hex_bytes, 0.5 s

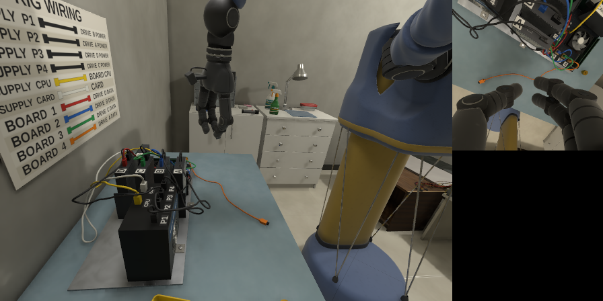R -21 178 546, -2 99 12, -54 -11 83, 16, tips 0 -20 177, 15 19 178, -15 18 178. Base. Camera 1231, 3 41 91, 100 -7 0

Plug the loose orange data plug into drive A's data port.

7BF7B87F48047FF898E4F800800800800800800800800800800800800
